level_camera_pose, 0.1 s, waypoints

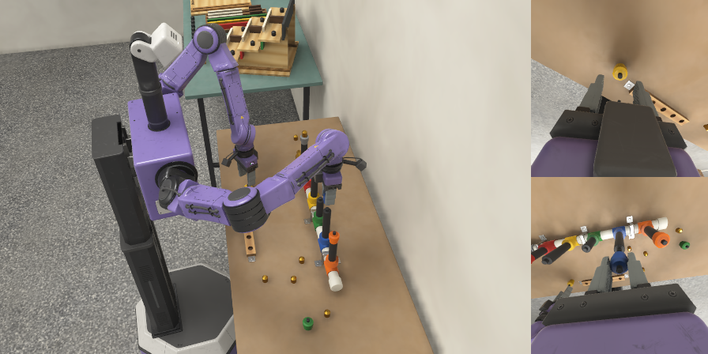R 149 1076 1034, 0 100 0, 13 0 -99, 30. L -120 1266 1329, 0 100 0, 55 0 -84, 54. Base. Camera 2146, -3 69 72, 100 4 0
R537769509500600500513500401030 L470817582500600500555500416054 B500500500

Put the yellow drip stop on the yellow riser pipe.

R537770509500600499513499401021 L470817582499600500555500416054
